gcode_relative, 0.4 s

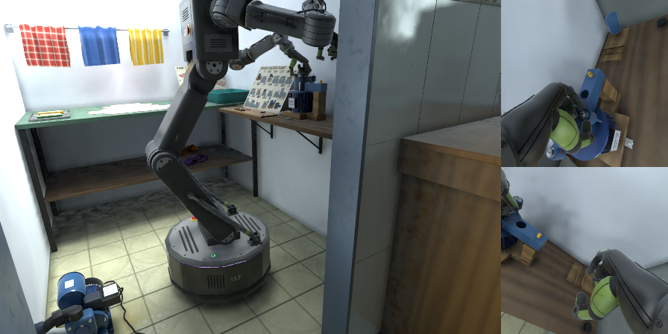R 473 -184 1036, 0 0 -100, 99 13 0, 23, tips 17 21 106, 17 73 107, 6 44 74, -10 40 66, -21 39 60. L 494 71 964, -1 1 -100, -81 59 1, 11, tips 18 -29 107, 17 -66 108, 7 -43 73, -10 -40 65, -21 -39 59. Base. Camera -329 -1296 1027, 35 88 -32, 93 -38 -3

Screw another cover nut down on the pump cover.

T1 G91 G1 X-0.2 Y-0.9 Z-0.1 A0.0 B0.0 C0.0 S23.6
T2 G91 G1 X-2.2 Y0.1 Z0.7 A0.0 B-0.5 C44.9 S4.0
T2 M100 (thumb) 0.3 -2.2 -0.1
T2 M100 (index) 0.4 4.2 -0.2
M100 (base) 0.0 -0.1 -0.1
